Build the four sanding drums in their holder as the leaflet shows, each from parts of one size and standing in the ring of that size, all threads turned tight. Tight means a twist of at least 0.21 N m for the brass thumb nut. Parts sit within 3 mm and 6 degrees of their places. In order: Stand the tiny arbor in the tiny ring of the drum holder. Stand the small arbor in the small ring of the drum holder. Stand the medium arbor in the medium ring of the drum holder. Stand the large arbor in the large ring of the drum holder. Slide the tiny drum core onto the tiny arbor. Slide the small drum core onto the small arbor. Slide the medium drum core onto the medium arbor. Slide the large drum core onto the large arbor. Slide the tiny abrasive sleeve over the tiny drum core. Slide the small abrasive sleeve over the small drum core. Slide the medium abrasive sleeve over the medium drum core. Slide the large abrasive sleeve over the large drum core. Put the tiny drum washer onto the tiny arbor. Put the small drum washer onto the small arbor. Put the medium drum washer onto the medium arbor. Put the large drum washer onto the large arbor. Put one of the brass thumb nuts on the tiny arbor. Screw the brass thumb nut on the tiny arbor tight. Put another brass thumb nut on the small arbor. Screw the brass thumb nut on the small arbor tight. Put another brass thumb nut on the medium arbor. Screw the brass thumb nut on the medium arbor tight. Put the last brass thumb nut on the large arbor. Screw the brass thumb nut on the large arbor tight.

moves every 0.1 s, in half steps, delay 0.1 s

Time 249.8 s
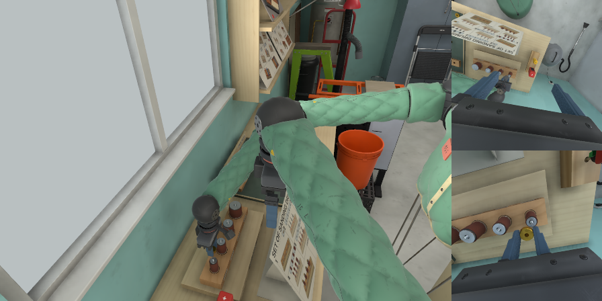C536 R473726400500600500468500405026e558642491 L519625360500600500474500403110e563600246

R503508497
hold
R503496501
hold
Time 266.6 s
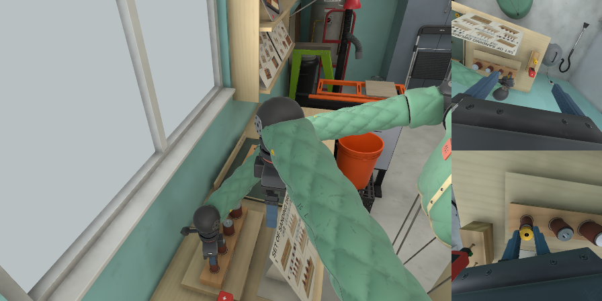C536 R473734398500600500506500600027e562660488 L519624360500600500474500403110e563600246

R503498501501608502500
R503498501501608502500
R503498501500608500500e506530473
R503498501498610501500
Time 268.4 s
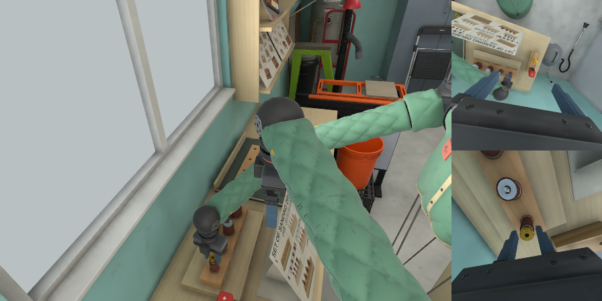C536 R473734398500600500588500452038e566671485 L519625360500600500474500403110e563600246

R503498501500444500500
R503498501498406501500
R503496501498394501500
R503494501500388500500
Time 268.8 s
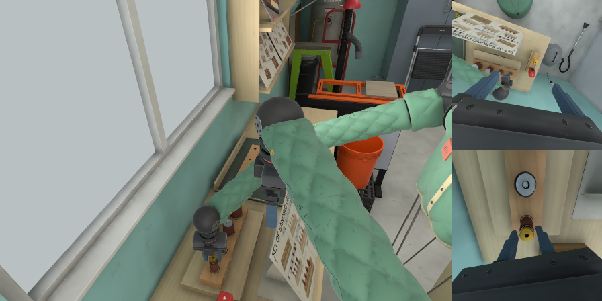C536 R473734398500600500600500499038e565669486 L519625360500600500474500403110e563600246

R503494501500388500500
R503496501500390500500
R503496501500390500500
R504496500498390501500
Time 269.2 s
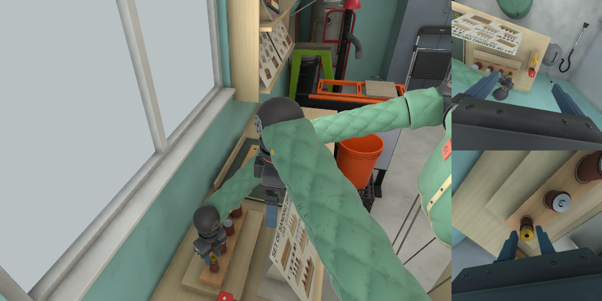C536 R473734398500600500567500574038e563663487 L519625360500600500474500403110e563600246

R503496501498388501500
R503496501500390500500
R503496501500388500500
R503496501500388500500
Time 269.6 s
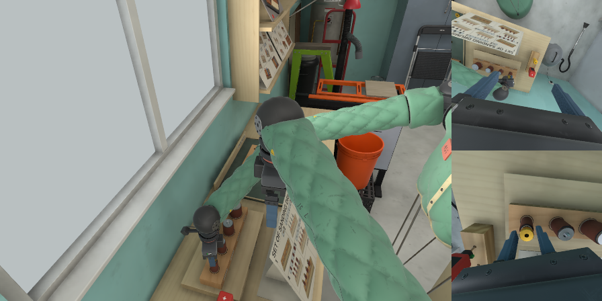C536 R473734398500600500488500599038e562659488 L519625360500600500474500403110e563600246

R503496501500390500500
R503496501500388500500
R503496503498390501500
R503496503498392501500
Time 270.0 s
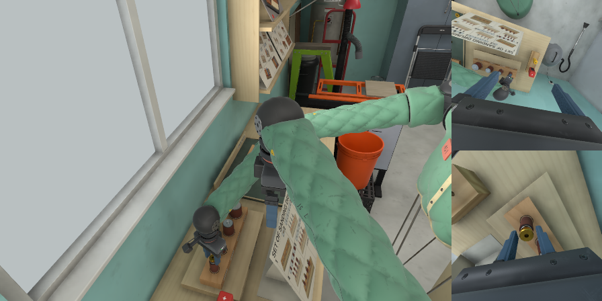C536 R472734398500600500418500557038e561655488 L519625360500600500474500403110e563600246

R503494501500392500500
R504496500500390500500
R504496500500392500500
R503496501500394500500
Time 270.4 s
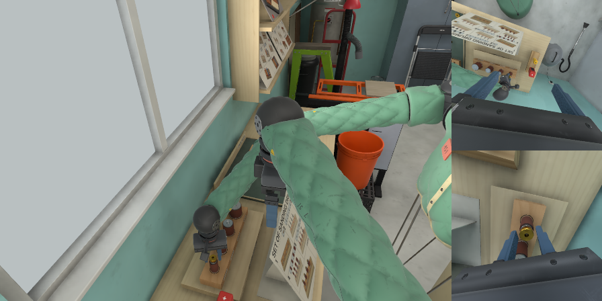C536 R473734398500600500402500479038e560652488 L519625360500600500474500403110e563600246

R503496501500394500500
R503496503500396500500
R503496501500396500500
R503496501500394500500
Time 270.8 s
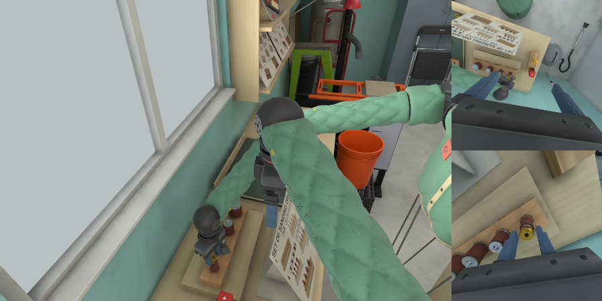C536 R473734398500600500447500415038e559650488 L519625360500600500474500403110e563600246

R503498501500394500500
R502496504500394500500
R503496503500394500500
R503496503500414500463
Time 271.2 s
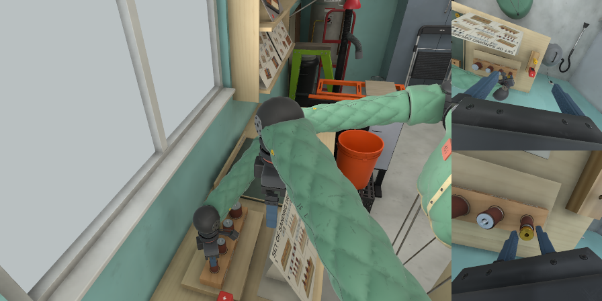C536 R473734398500600500515500401038e559648487 L519625360500600500474500403110e563600246

R503496501500456500500
R503496501500488500500
hold
hold
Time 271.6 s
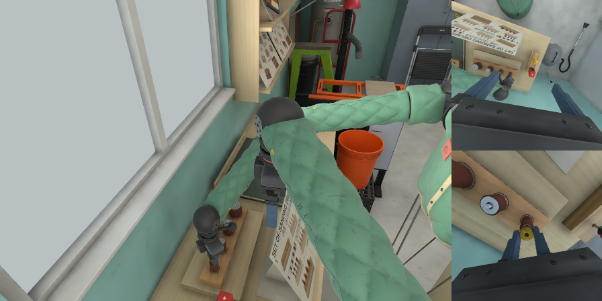C536 R473734398500600500552500415027e558647487 L519625360500600500474500403110e563600246

hold
R503498501500520500500
R503498501500562500500e501522478
R503498501500594500500
R503498503498606501500
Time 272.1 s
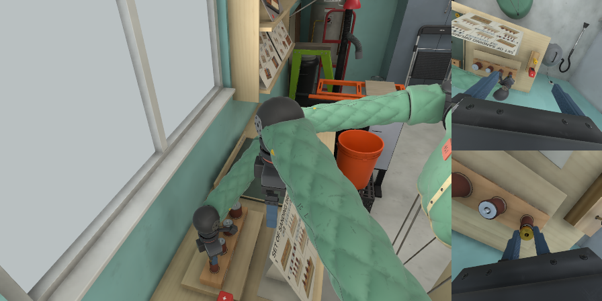C536 R473734398500600501533501406027e559647487 L519624360500600500474500403110e563600246

R503498503498606501500
R503498501500606500500
R503498501500608500500
R503498501501606502500
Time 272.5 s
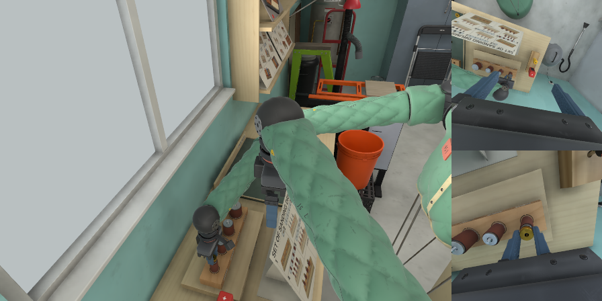C536 R473734398501600500455501411027e559650487 L519625360500600500474500403110e563600246

R503498501501604502500
R503498501498604501500
R503498501498606501500e505534481
R503498501501608502500e512556477
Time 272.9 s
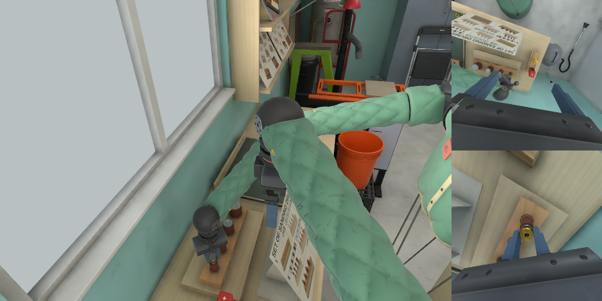C536 R473734398501600500405501470027e560652488 L519624360500600500474500403110e563600246

R503498501501610502500
R503498501500610500500
R503498501500610500500
R503498501501610502500
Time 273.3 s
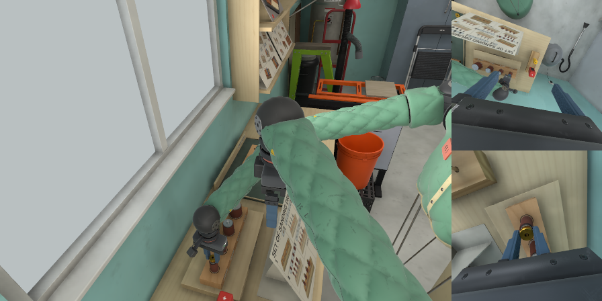C536 R473734398501600500414501550027e562659487 L519624360500600500474500403110e563600246

R503498501501610502500e504530474
R501498502500612500500
R501498502500612500500
R503498501501610502500
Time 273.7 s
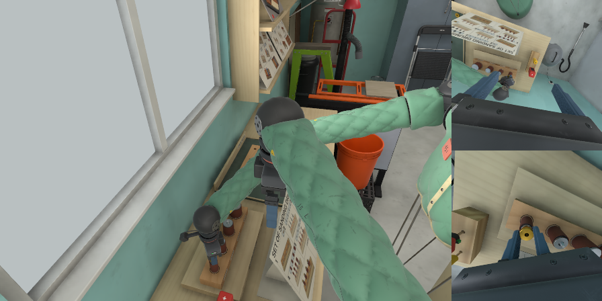C536 R473734398501600500480500598027e563664487 L519625360500600500474500403110e563600246

R503498501501612502500
R501498502501612502500
R501498502500612500500
R503498501498610501500
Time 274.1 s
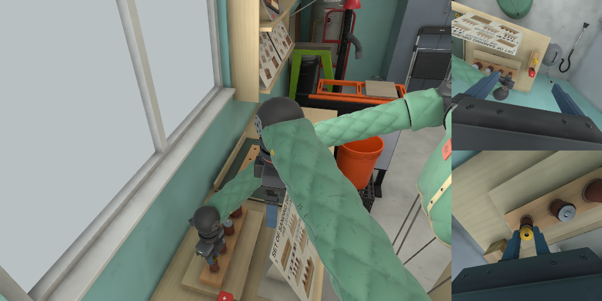C536 R473734398500600500560499580027e565669486 L519625360500600500474500403110e563600246

R503498501499612503500e510534472
R503498501501610502500
R503498501500612500500
R503498501500612500500
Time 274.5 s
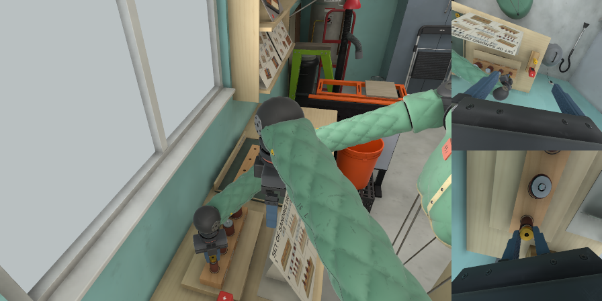C536 R473734398500600500600500509027e567675484 L519624360500600500474500403110e563600246

R503498501500582500500
R503498501500538500500
hold
hold
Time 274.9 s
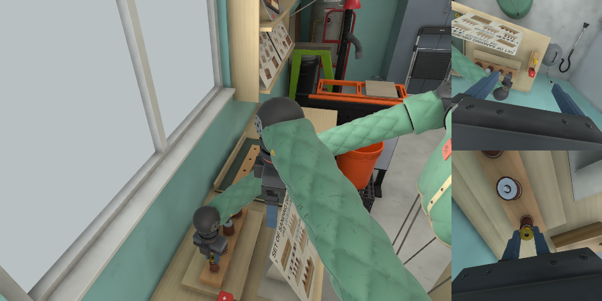C536 R473734398500600500588500453027e569679481 L519624360500600500474500403110e563600246

R503498503498500501511
hold
hold
hold
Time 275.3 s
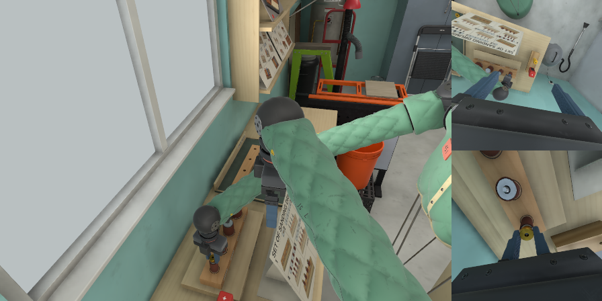C536 R473734398500600500588500452035e569680482 L519625360500600500474500403110e563600246

R503496501500488500500
R502494499501448502500
R503494501501408502500
R503494501500388500500
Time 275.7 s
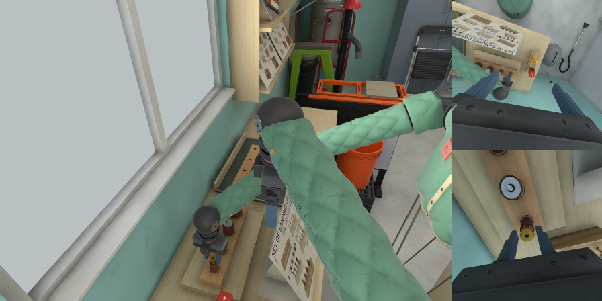C536 R473734398500600500595500467038e568678482 L519625360500600500474500403110e563600246

R503498501500388500500
R503496501500390500500
R503496503500386500500
R503494503500388500500
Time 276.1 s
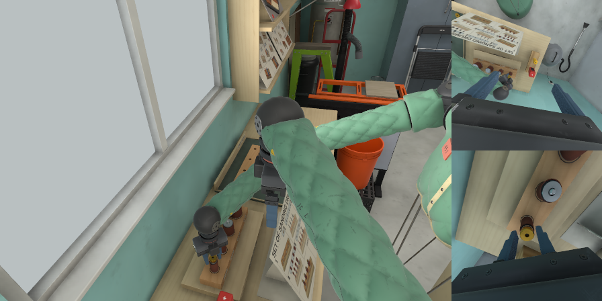C536 R473734398500600500587500550038e566672485 L519625360500600500474500403110e563600246

R503496503500390500500
R503496501500390500500e489486481
R503496501500394500500
R504496500499394498500
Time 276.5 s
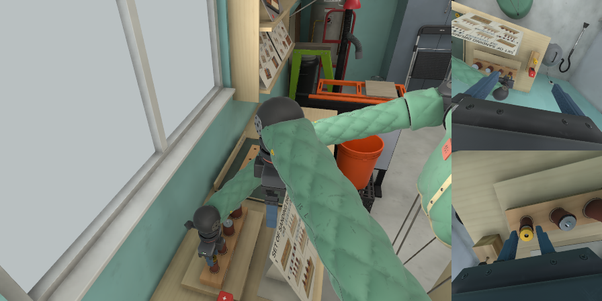C536 R473734398500600500520500598038e564666487 L519625360500600500474500403110e563600246

R503494501499392498500
R503498501498392501500
R503496501498394501500
R503496501500394500500
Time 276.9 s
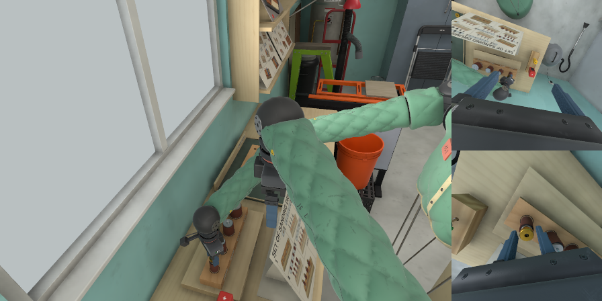C536 R473734398500600500442500581038e563662487 L519625360500600500474500403110e563600246

R503496501500394500500
R504496500500394500500
R503494501500394500500
R503496501500394500500
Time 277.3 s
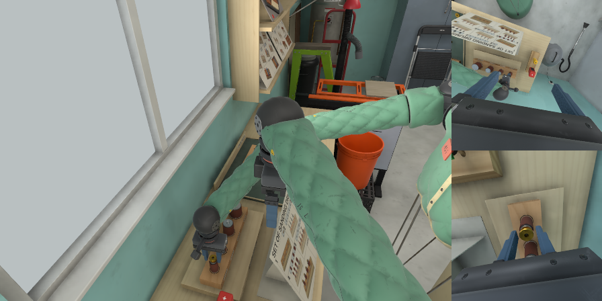C536 R473734398500600500401500513038e561657488 L519625360500600500474500403110e563600246

R503498501498394501500
R503496503500394500500
R503494503500392500500e494500476
R503496501500414500463
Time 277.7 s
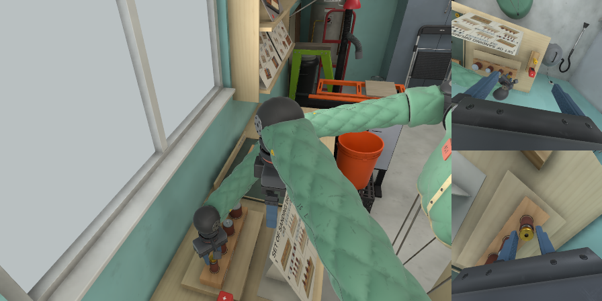C536 R473734398500600500422500437038e560654488 L519625360500600500474500403110e563600246

R503498501500456500500
R503496501500488500500
hold
hold
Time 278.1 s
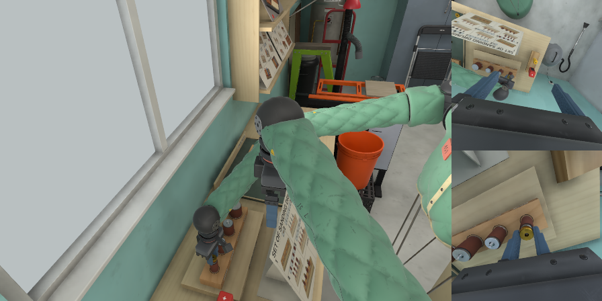C536 R472734398500600500453500412027e560653488 L519625360500600500474500403110e563600246

hold
R503498501500520500500
R503498501500562500500
R504498500500594500500
R503498501500602500500
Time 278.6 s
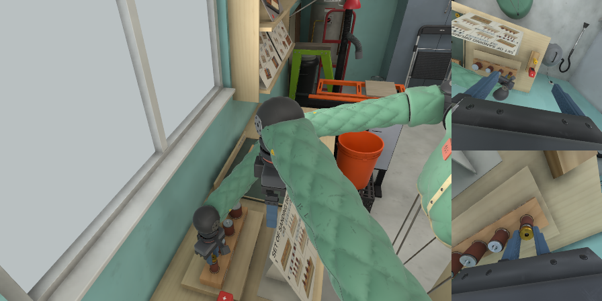C536 R472734398500600500435500424027e560654488 L519624360500600500474500403110e563600246

R503498501498604501500
R503498501498608501500
R503498501500606500500
R503498501500604500500
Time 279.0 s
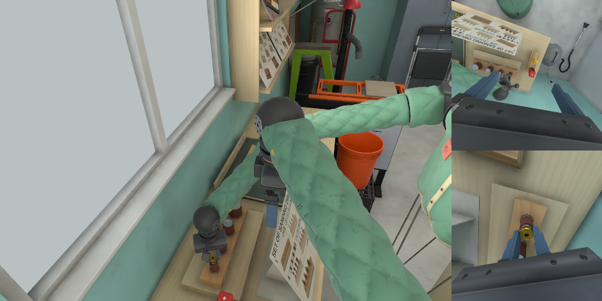C536 R473734398500600500400500494027e561657488 L519625360500600500474500403110e563600246

R502498499500606500500e505528476
R503498501501604502500
R503498501499608503500
R503498501498604501500
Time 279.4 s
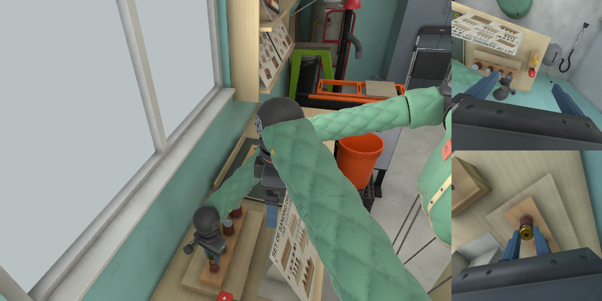C536 R473734398501600500426500567027e562661487 L519625360500600500474500403110e563600246

R501498502500604500500
R501498502500604500500
R501498502501606502500
R501498502501608502500e505530472
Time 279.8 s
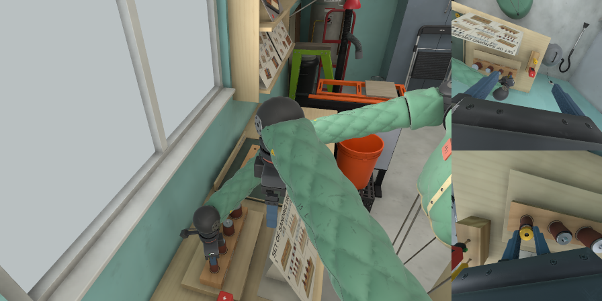C536 R473734398501600500486500599027e563664487 L519624360500600500474500403110e563600246

R501498502501606502500
R503498501498604501500
R503498501498584501500
R502498504500542500500
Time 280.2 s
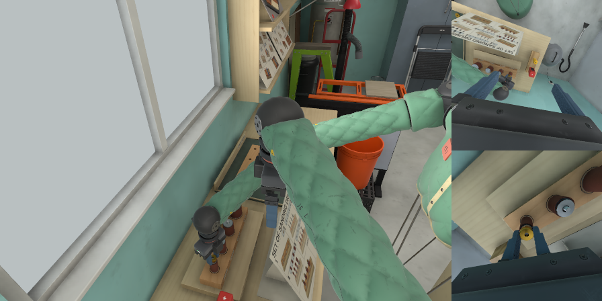C536 R473734398500600500570500572027e565670485 L519625360500600500474500403110e563600246

hold
hold
hold
R502498504500512500500
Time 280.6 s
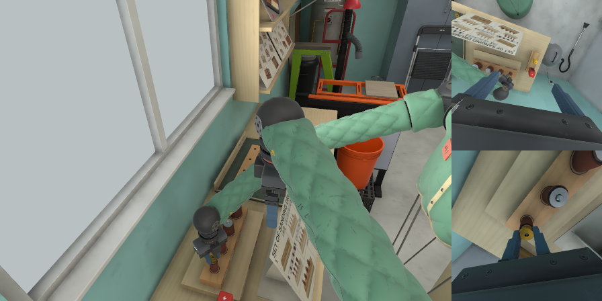C536 R473734398500600500582500558026e566671485 L519624360500600500474500403110e563600246

R502498504500524500500
R502498504501528502500
R502498504501526502500
R502498504500520500500
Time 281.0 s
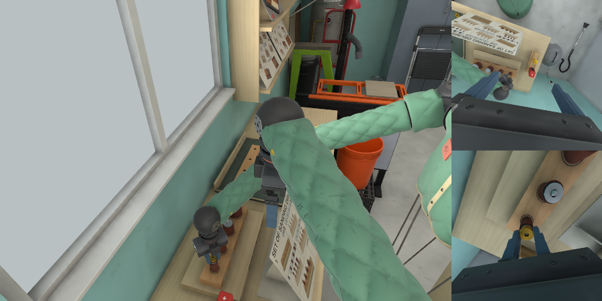C536 R473734398500600500590500544027e566672485 L519624360500600500474500403110e563600246

R503496503500496500500
hold
hold
hold
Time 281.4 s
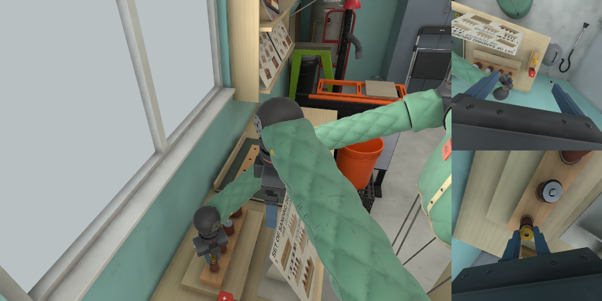C536 R473734398500600500590500543027e566672485 L519625360500600500474500403110e563600246

hold
R503496501500516500500
R503496501500530500500
R503496501500524500500
hold
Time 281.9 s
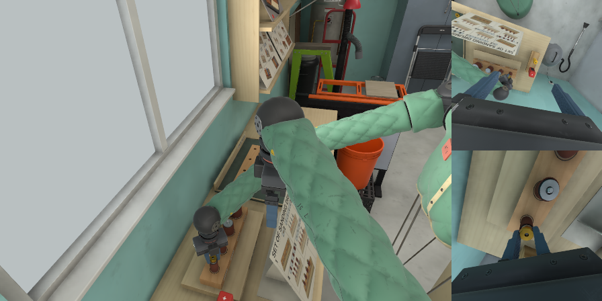C536 R473734398500600500594500533027e566673485 L519624360500600500474500403110e563600246

hold
hold
hold
hold
R504494500
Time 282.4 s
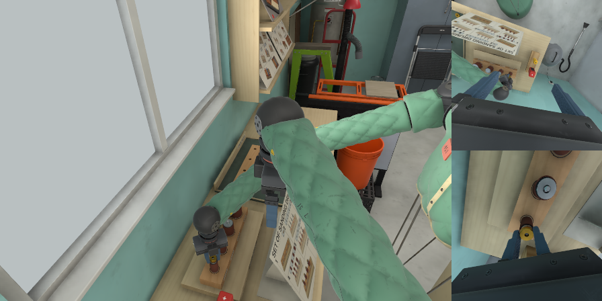C536 R473734398500600500595500530027e566673484 L519625360500600500474500403110e563600246

hold
hold
hold
R504494500500512500500
R504494500500520500500
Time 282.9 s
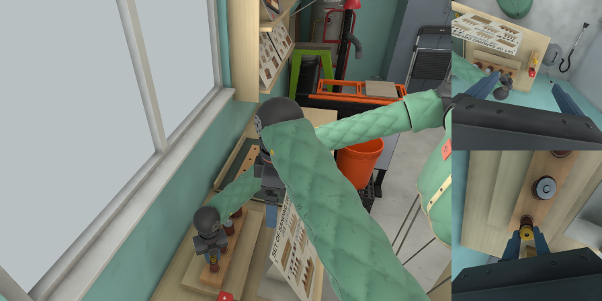C536 R473734398500600500595500530027e566673484 L519625360500600500474500403110e563600246

hold
R503494503500506500500
hold
hold
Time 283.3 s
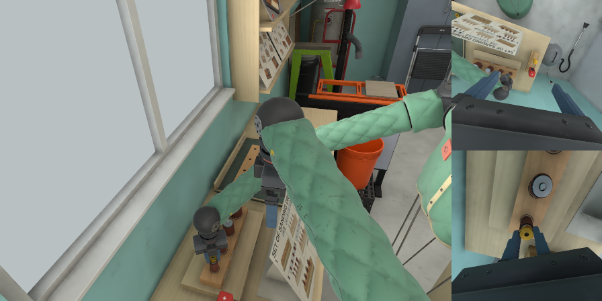C536 R473734398500600500598500522027e566673484 L519625360500600500474500403110e563600246

R503494503501502502510
hold
hold
R503498501
R502498499500484500500 L503498501
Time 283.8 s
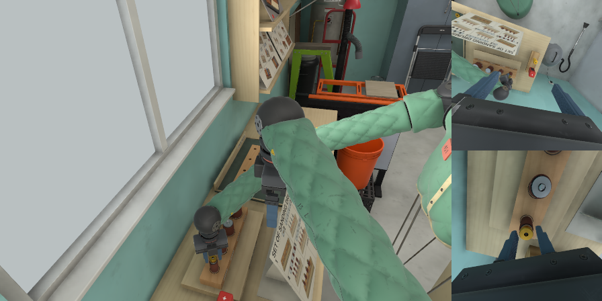C536 R473734398500600501598500521037e567673485 L519624360500600500474500403110e563600246

R503498501500456500500
R503496501498454501463
R503496503498476501500
R503496503
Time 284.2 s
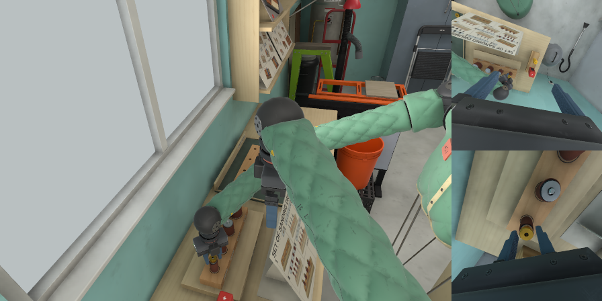C536 R473734398500600500590500543037e566672485 L519625359500600500474500403110e563600246

hold
hold
hold
R503496501500504500500
R503496501500514500500
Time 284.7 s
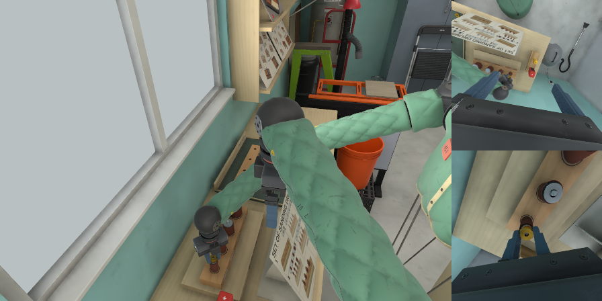C536 R473734398499600500589501545026e566672485 L519625360500600500474500403110e563600246

R503496501500520500500
R503496503500520500500
R503496503500516500500
R503496503500510500500
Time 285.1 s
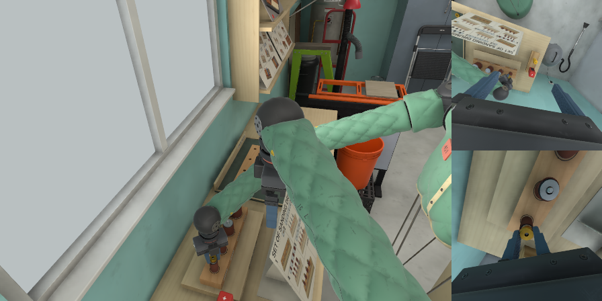C536 R473734398500600500594500535026e566672485 L519625360500600500474500403110e563600246

hold
hold
R503496503500502500514
hold
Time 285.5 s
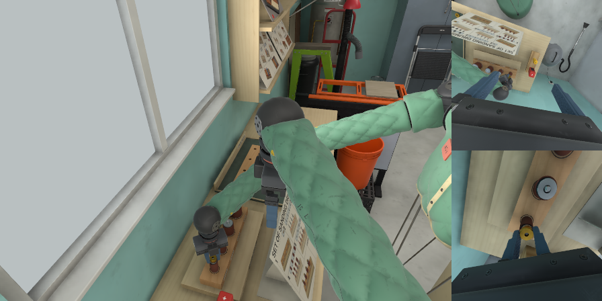C536 R473734398500600500595500531026e566673485 L519625360500600500474500403110e563600246

hold
hold
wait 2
R503490501
R503484501
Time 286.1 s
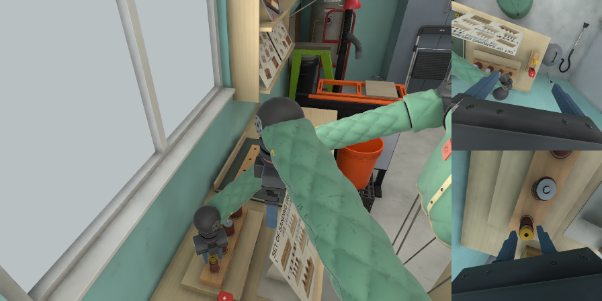C536 R473734398500600500595500531040e566673485 L519625360500600500474500403110e563600246

R503476501
R505470502500498500500
R512460512500486500500
R522452525500472500507
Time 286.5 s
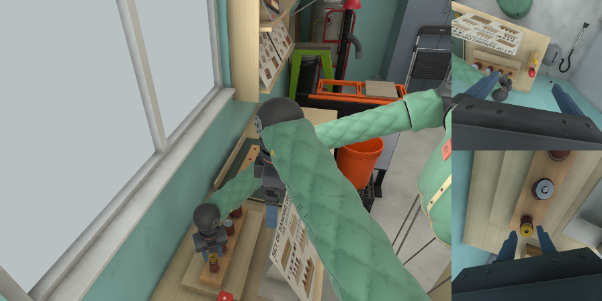C536 R473730398500600500595500531040e566671486 L519625360500600500474500403110e563600246

R537454549500454500500
R552464569498442501500
R559476581498430501500
R562486582499424498500
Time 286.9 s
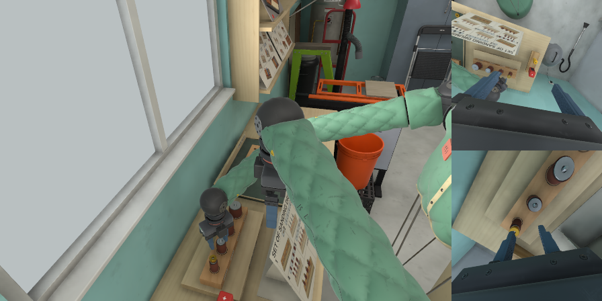C536 R480721408499600500580501560047e568667501 L519625360500600500474500403110e563600246

R564492583501422497500
R564496583500420500500
R563500584500420500500
R564504588499420498500
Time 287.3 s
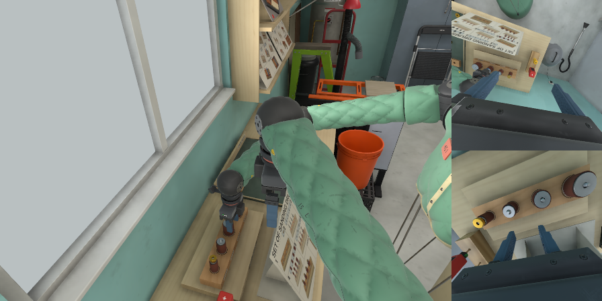C536 R493719426499600500533501594047e577663522 L519625360500600500474500403110e563600246

R562508587499420498500
R558512588500420500500
R558516588500420500500
R555520587502420499500
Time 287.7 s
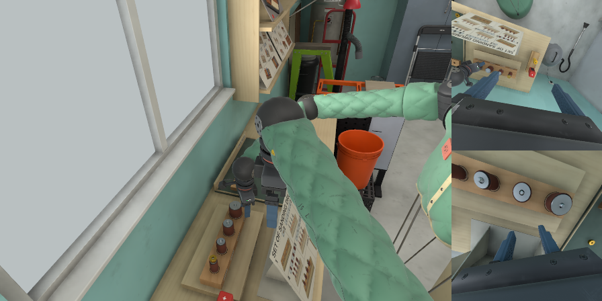C536 R506722444499600500473500596047e589660542 L519625360500600500474500403110e563600246

R552526584501422497500
R549530588499420498500
R546534587500420500500
R546538587500420500500
